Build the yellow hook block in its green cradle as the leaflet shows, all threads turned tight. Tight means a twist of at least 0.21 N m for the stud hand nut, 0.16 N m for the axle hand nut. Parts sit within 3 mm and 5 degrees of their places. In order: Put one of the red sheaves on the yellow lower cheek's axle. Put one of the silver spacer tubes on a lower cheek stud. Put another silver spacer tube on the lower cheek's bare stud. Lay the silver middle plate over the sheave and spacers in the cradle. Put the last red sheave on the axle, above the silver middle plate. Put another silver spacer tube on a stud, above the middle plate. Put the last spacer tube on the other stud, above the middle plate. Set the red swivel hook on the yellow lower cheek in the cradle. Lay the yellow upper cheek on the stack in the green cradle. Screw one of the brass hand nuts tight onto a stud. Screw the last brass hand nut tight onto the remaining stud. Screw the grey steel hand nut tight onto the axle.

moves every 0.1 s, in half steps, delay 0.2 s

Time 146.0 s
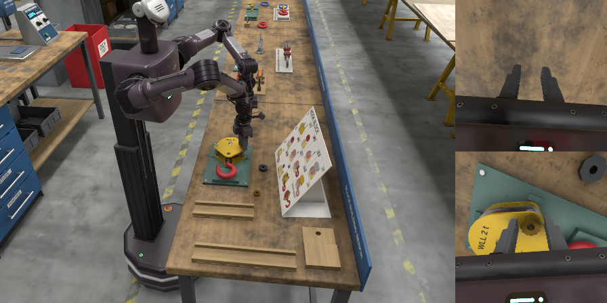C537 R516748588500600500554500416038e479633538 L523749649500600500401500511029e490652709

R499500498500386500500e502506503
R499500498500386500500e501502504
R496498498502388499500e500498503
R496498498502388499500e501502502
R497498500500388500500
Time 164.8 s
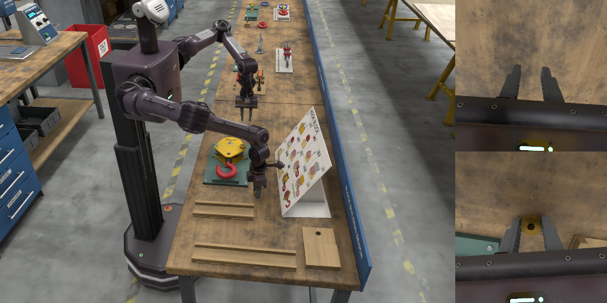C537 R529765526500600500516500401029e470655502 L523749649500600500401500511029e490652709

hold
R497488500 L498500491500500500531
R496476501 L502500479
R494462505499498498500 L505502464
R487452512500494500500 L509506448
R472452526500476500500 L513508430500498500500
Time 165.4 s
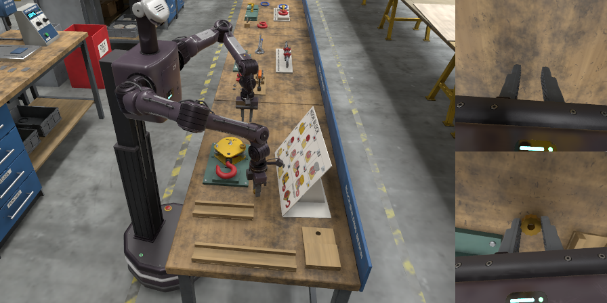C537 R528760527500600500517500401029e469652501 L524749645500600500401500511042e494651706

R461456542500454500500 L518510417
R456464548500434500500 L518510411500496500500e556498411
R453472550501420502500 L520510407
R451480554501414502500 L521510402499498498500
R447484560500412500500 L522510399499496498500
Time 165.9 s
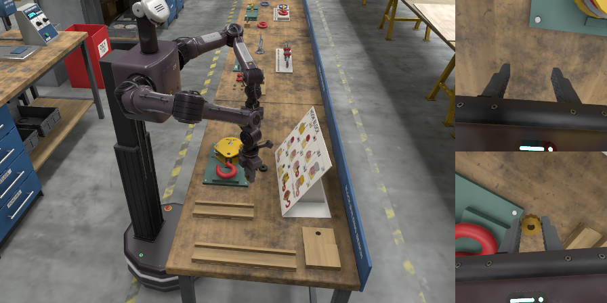C537 R518750538500600500561500421029e466642500 L530752623499600500400499509060e508651685

R445484564500410500500e505486514 L524510395
R443486568500410500500 L523510390500498500500
R442488573500412500500 L519510386e513514380
R443488580500412500500 L514510385499496498500e502512379
R449488586501410502500 L508508397e495516394
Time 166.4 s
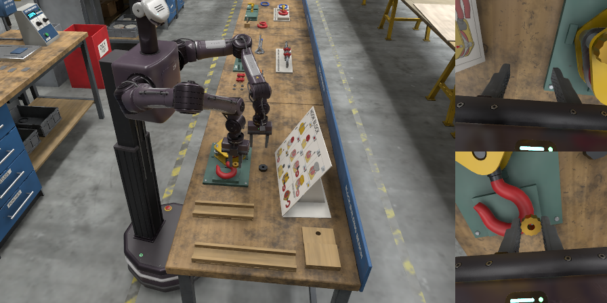C537 R504746556501600500600499494029e468635505 L537756593499600500400499507060e515655656

R455490586501410502500 L504506415
R462490583500412500500 L501504434
R468490577500416500500 L497504452
R470490570500428500500 L497502470
R473490560500444500500 L500500483
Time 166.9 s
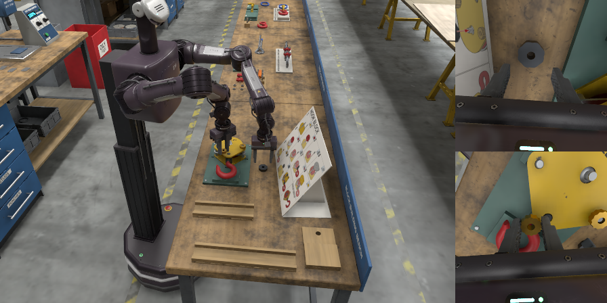C537 R492744578500600500570500571029e474629521 L539758571500600500400500505060e513659634

R477492550500464500500
R482494539500482500500
R486494525
R492496513500498500500 L497498500
R496498505
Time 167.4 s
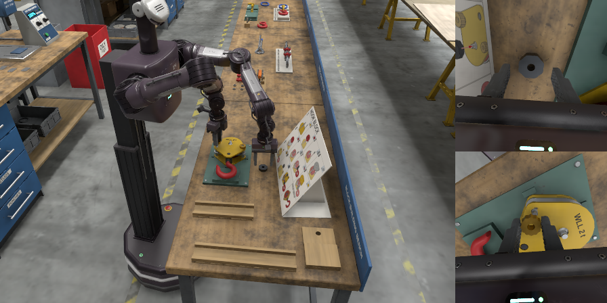C537 R486742590500600500545500589029e476628532 L539758568500600500400500505060e512659631

R497498502
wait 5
R498498501
hold
hold
hold
R498504501
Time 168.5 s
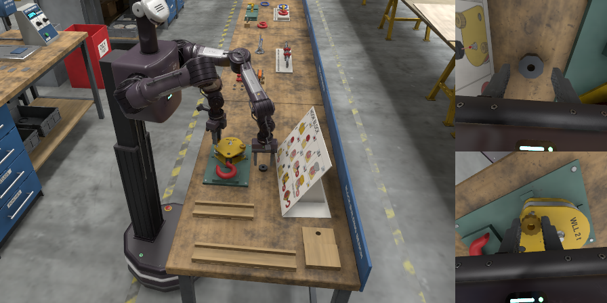C537 R486742591500600500545500589029e476628532 L539758568500600500400500505060e512659631

R498510501502498499500
R498514501
R497516500500500500500
R497514500
R499512498
R500508500
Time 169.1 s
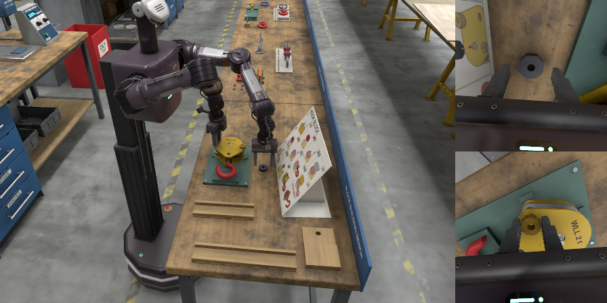C537 R486745591500600500545500590029e477630533 L539758568500600500400500505060e512659631

R498504501
hold
L498500501
hold
hold
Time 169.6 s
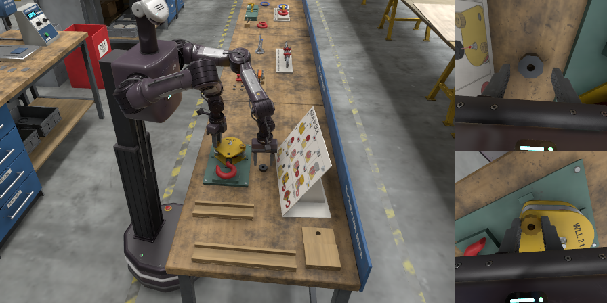C537 R486747591500600500545500590029e478631533 L539758568500600500400500505060e512659631

R497502500500528500500
R497502500500558500500
R497502500500586500500
R498502501500608500500
R498502501500616500500e506532481
R498502501500618500500
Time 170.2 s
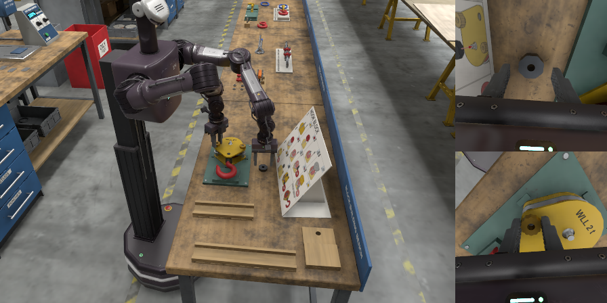C537 R486747591500600500582500558029e479636530 L539758568500600500400500505060e512659631

R498502501500620500500
R498502501502618499500
R498502501502618499500
R498502501500620500500
R500502500500620500500e502526489
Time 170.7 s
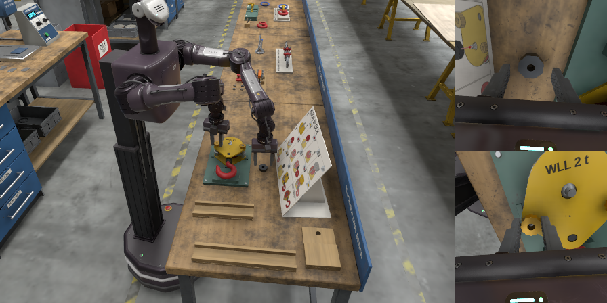C537 R486747591501600500588500453029e480645526 L539758568500600500400500505060e512660631

R500500500500618500500e500502500
R500500500500618500500e500502500
R500500500500618500500e499498496
R500500500500620500500e500504500
R500500500500618500500e500500500
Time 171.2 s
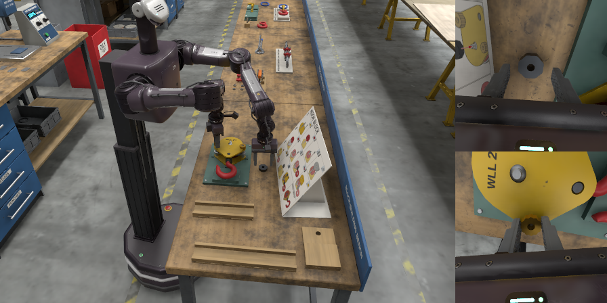C537 R486747591500600500496500400029e480648525 L539758568500600500400500505060e512660631

R500500500502618499500e499504496
R499500498500618500500e499500498
R499500498500618500500e499500498
R499500498499616498500e500498500
R499500498500616500500e500502500
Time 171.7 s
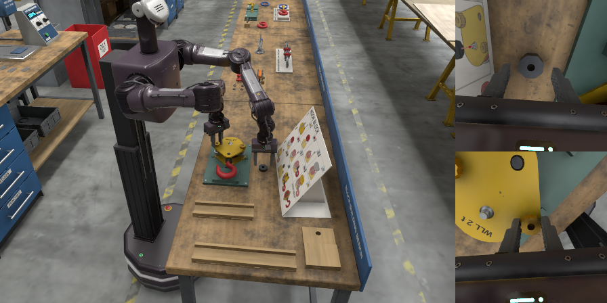C537 R486747591500600500408500461029e480648525 L539758568500600500400500505060e512660631

R499500498500618500500e500504500
R499500498500618500500e500500503
R499500498500614500510
R497500500500594500509
R497500500500566500500e500514497
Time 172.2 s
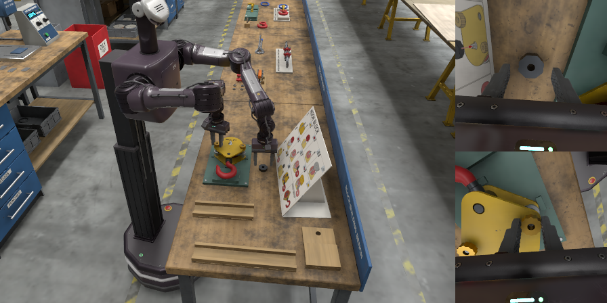C537 R486747591500600500424500564029e480649524 L539758568500600500400500505060e512660631

R497500500500512500500
R498498501500460500500
R497498502500420500500
R497500502500398500500e499472508
R497500500500388500500
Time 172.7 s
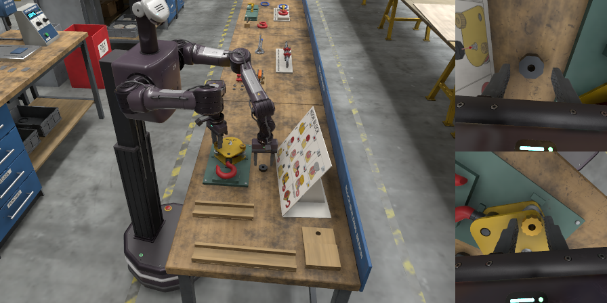C537 R486747591500600500435500576038e480649525 L539758568500600500400500505060e512659631

R497498500500386500500
R498498501500388500500e497466512
R497498500500388500500
R498498501499388498500
R498498501499388498500e496470518
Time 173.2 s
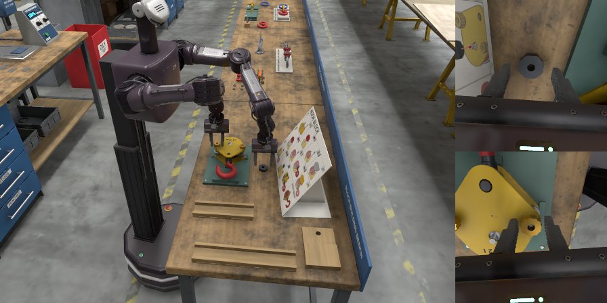C537 R486747591500600500402500480038e479640528 L539758568500600500400500505060e512659631

R497500500500388500500
R497500500500388500500e492466519
R497498500500386500500
R498498501500386500500
R498498501500388500500e491468524
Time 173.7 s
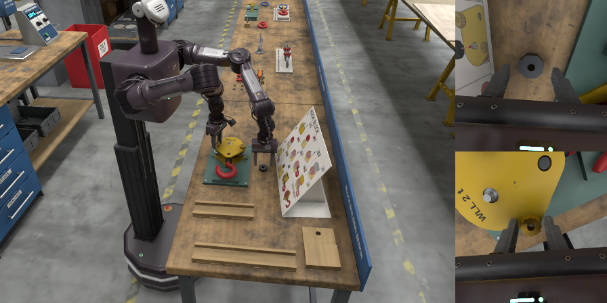C537 R486747591500600500470500404038e477631534 L539758568500600500400500505060e512660631

R499500498500388500500
R500498500500388500500
R498498501500388500500e488470527
R497498500500388500500e492484513
R497500500500388500500e500502497
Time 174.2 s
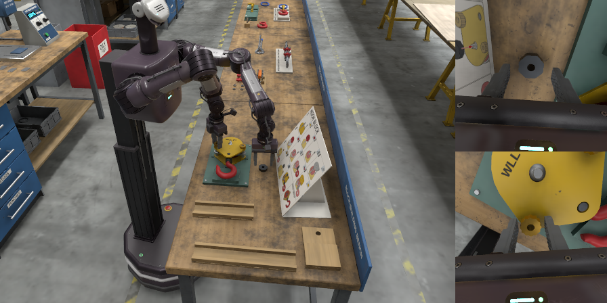C537 R486747591500600500570500428038e474622542 L539758568500600500400500505060e512659631

R497500500500386500500e500502497
R497498500500388500500e502502496
R497498500500388500500e500498500
R498500501500388500500e500500500
R498500501500386500500e504506495
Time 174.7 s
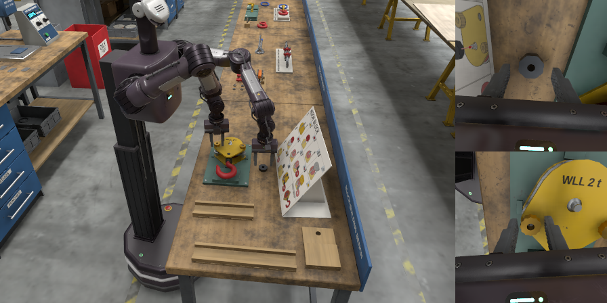C537 R486747591500600500596500527038e474621542 L539758568500600500400500505060e512659631

R498498501500390500481e500500500
R499498498500410500500
R497500500500432500500
R496500501500462500500
hold
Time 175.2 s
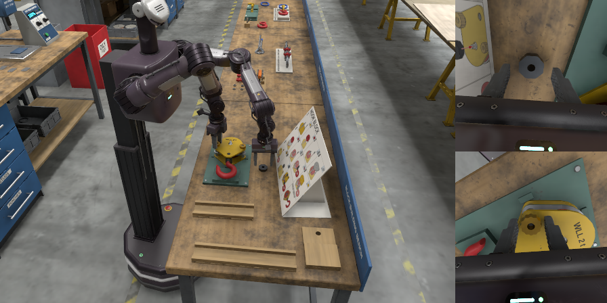C537 R486747591500600500528500596029e473620544 L539758568500600500400500505060e512660631

R497502500
hold
hold
R497502500500526500500
R497502500500556500500
R497502500500582500500
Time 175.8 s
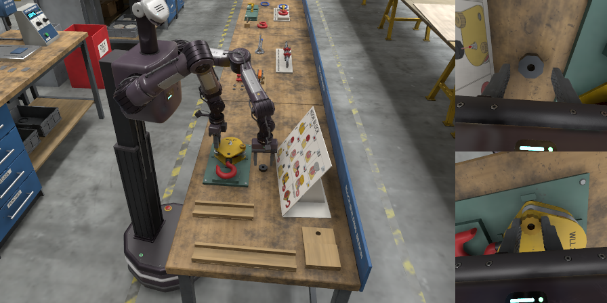C537 R486747591500600500525500597029e473620544 L539758568500600500400500505060e512660631

R496502501500602500500
R497502502500612500500
R498502501500614500500
R498502501500612500500
R498500501500612500500e509532476
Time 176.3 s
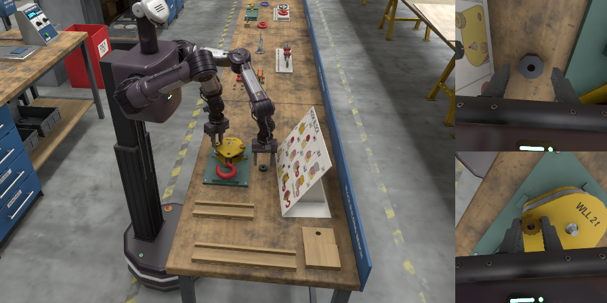C537 R486747591500600500590500544029e477628536 L539758568500600500400500505060e512660631

R498500501500614500500
R498500501502612499500
R498500501502612499500
R498500501500612500500e507532482
R500500500500610500500
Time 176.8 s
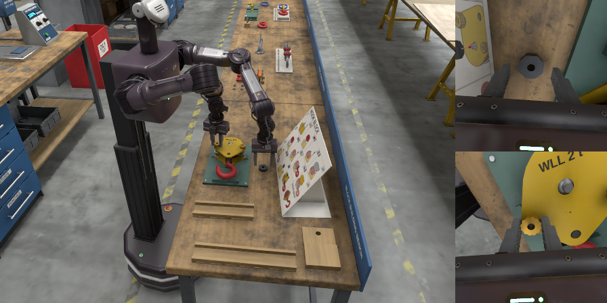C537 R486747591500600500576500435029e479637530 L539758568500600500400500505060e512660631

R500500500500610500500
R500500500500612500500
R500500500500612500500e502530486
R500500500500610500500
R500500500500610500500
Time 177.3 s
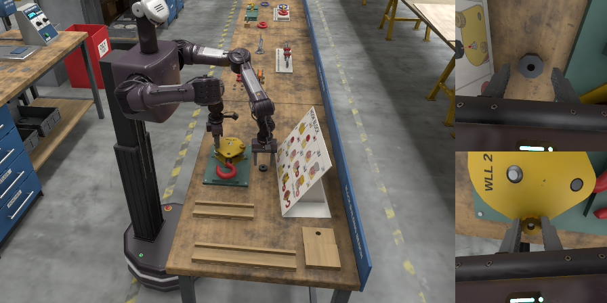C537 R486747591500600500491500400029e480645526 L539758568500600500400500505060e512660631

R500500500500610500500e500508497
R500500500500610500500e500500500
R499500498500610500500e499494498
R499500498500612500500e499498498
R499500498500610500500e499500496
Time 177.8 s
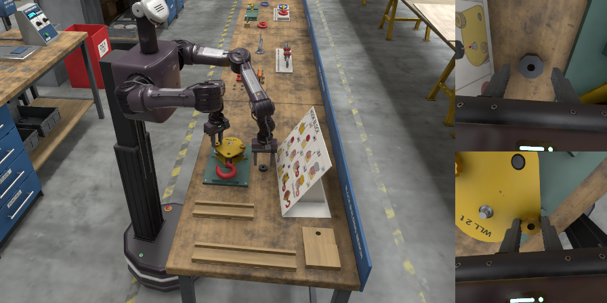C537 R486747592500600500409500458029e480648525 L539758568500600500400500505060e512660631

R499500498500610500500e499500496
R499500498500610500500e500504500
R499500498500608500510e500496503
R499500498500590500500
R497498500500562500500
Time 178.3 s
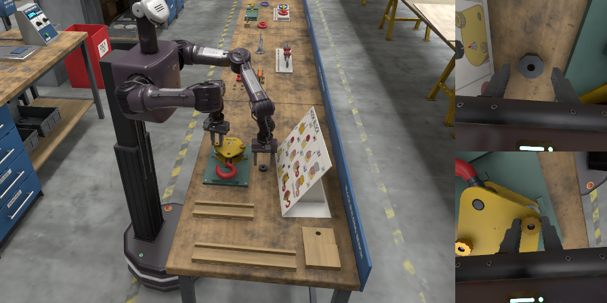C537 R486747592500600500418500557029e480648525 L539758568500600500400500505060e512659631

R497498500500510500500
R497498500500458500500e499484506
R496500501500420500500
R496500501500398500500
R497498500500390500500e497468512
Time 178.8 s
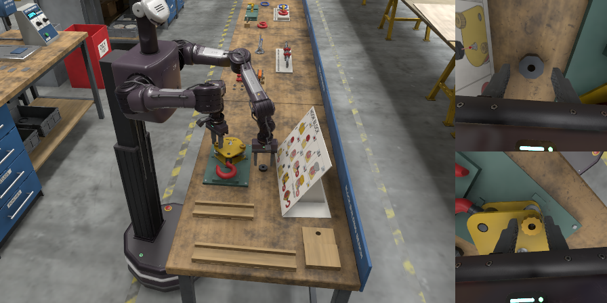C537 R486747591500600500420500560039e480646525 L539758568500600500400500505060e512659631

R498498501500388500500
R498498501500386500500
R498500501500386500500e496466518
R497498500499388498500
R497498500499388498500
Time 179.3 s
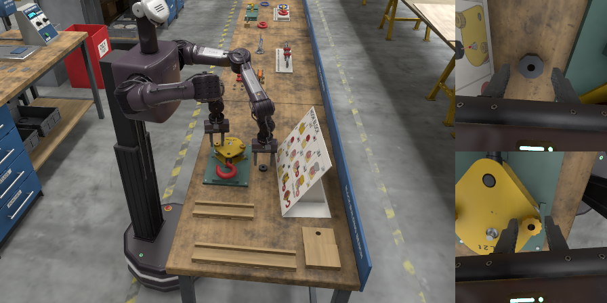C537 R486747591499600500405499469039e479637530 L539758568500600500400500505060e512659631

R497500500500388500500e492468519
R498500501500388500500
R498498501500388500500
R498498501500388500500e491470522
R497498500500388500500e488466527
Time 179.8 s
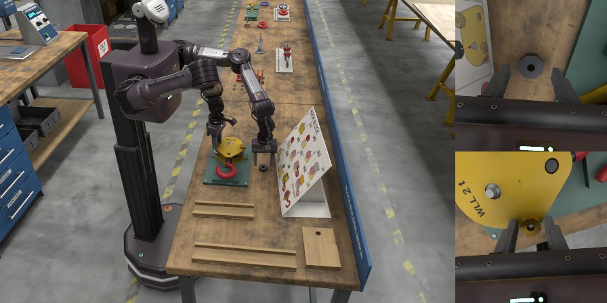C537 R486747591500600499481500402039e477629536 L539758568500600500400500505060e512660631

R497498500500386500500
R498498501500388500500e494484515
R497500500500388500500
R499500498500388500500e500500497
R497498500500388500500e502504493
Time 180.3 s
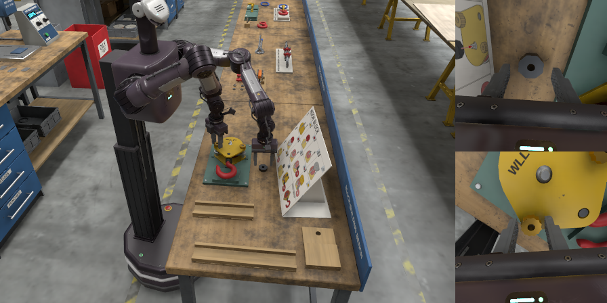C537 R486747592500600500577499437039e474621543 L539758568500600500400500505060e512659631

R497498500500388500500e500502497
R499500498500386500500e502506493
R498500501500388500500e502502499
R498498501500388500500e500500500
R497498500500388500500
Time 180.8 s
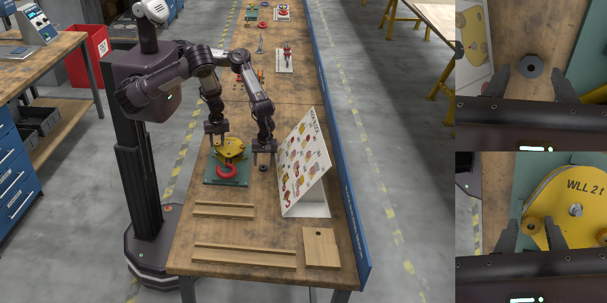C537 R486747591500600500593500538039e474622542 L539758568500600500400500505060e512659631

R497500500500392500481
R498498501500408500500
R498498501500432500500
R497500500500462500500
R497502500
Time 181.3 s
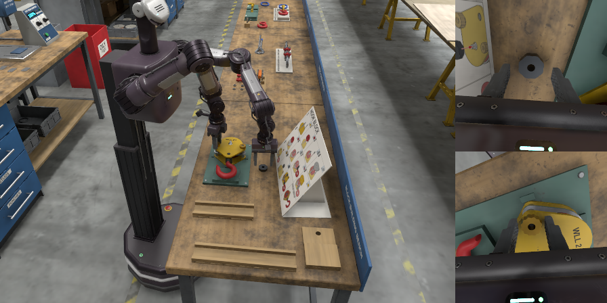C537 R486747591500600500522500597039e472618547 L539758568500600500400500505060e512660631

hold
hold
hold
hold
R497502500500528500500
R497502500500556500500
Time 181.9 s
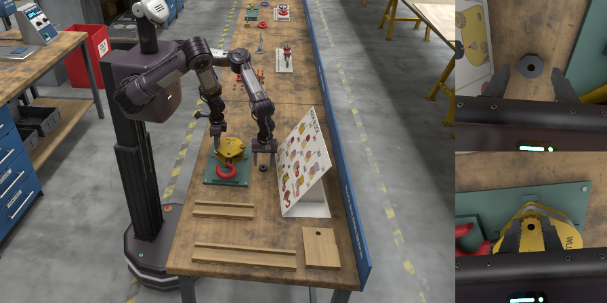C537 R486747591500600500512500599029e472617547 L539758568500600500400500505060e512660631

R497502500500584500500
R497502500500604500500
R498502501500612500500
R498502501500616500500
R498502501500616500500
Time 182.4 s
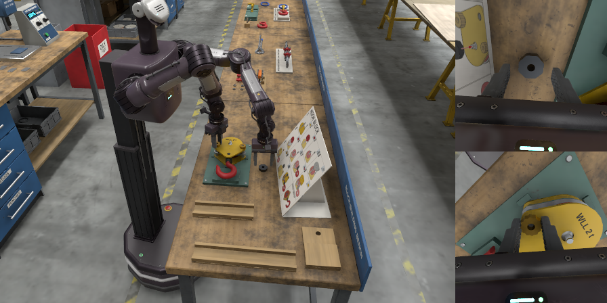C537 R486747591500600500579500562029e475624540 L539758568500600500400500505060e512660631

R498502501500614500500e512534473
R498502501500614500500
R498502501500616500500
R498502501500616500500
R498502501500616500500e507534480
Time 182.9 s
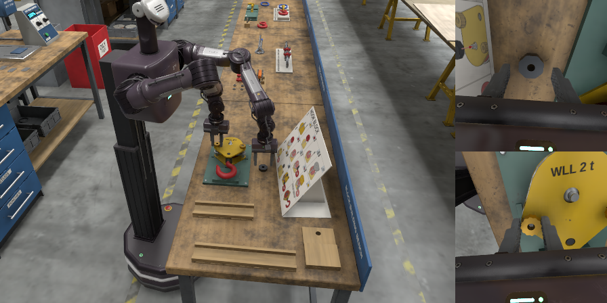C537 R486747591500600500592500461029e478633533 L539758568500600500400500505060e512659631

R498502501500616500500
R500500500500616500500
R500500500500614500500
R500500500500614500500e504532485
R500500500502614499500
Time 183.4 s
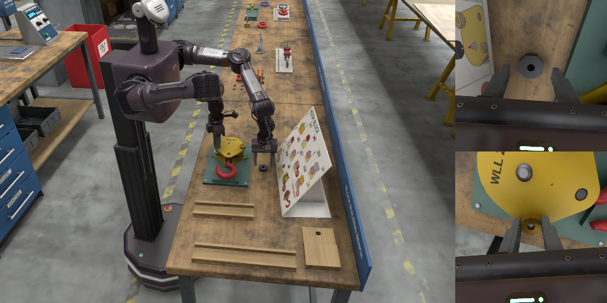C537 R486747591500600500509500400029e480642528 L539758568500600500400500505060e512660631

R500500500500614500500
R500500500500614500500
R500500500502612499500e499506496
R499500498500612500500e499498498
R499500498500612500500e499498498
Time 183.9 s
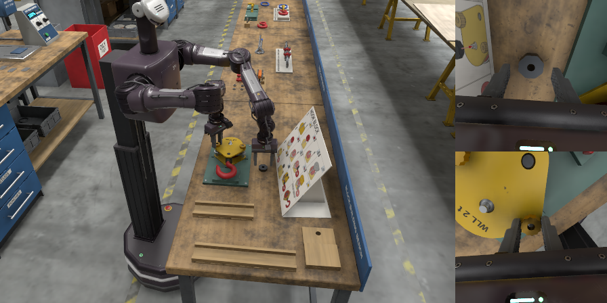C537 R486747591500600500417500444029e480648525 L539758568500600500400500505060e512659631

R499500498500612500500e499500496
R499500498500612500500e500504500
R499500498500612500500e500500503
R499500498500608500510
R497500500500592500509
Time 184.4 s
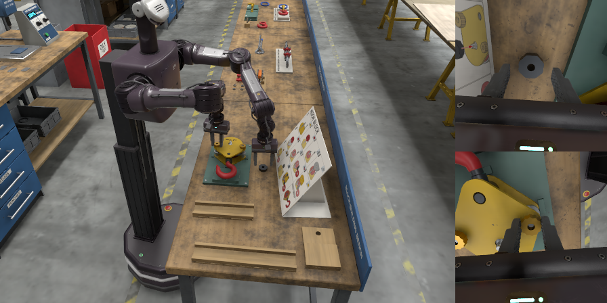C537 R486748591500600500411500546029e480648525 L539758568500600500400500505060e512660631

R497500500500564500500e500514493
R497500500500510500500
R498498501500464500500
R497498502500452500500
R496500501500458500500
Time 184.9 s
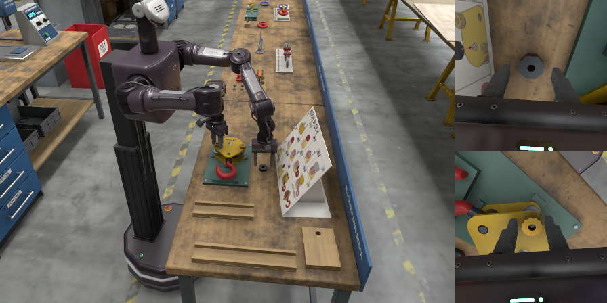C537 R486748591500600500431500573038e480650524 L539758568500600500400500505060e512660631

R497500500500462500500
R500498500500462500500
R498498501500462500500e500484503
R496498501500458500500
R497498500499432498500
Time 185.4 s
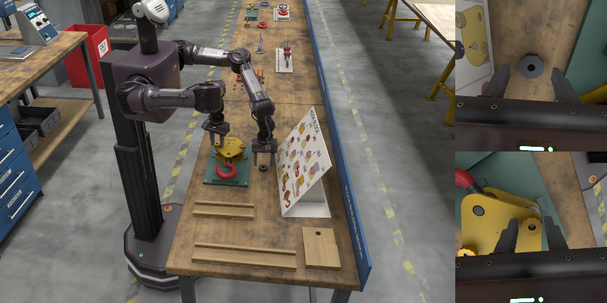C537 R486748591500600500409500542038e480647525 L539758568500600500400500505060e512660631

R498500501499404498500
R498500501500390500500e498470517
R499498498500388500500
R497498500500388500500e495466516
R498498501500388500500
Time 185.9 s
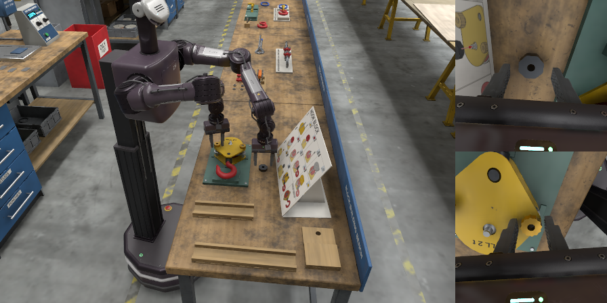C537 R486748591500600500410500457038e480640529 L539758568500600500400500505060e512659631

R498498501500386500500
R497500500500386500500e493466520
R497500500500388500500
R497498500500388500500
R498498501502388499500e490468523
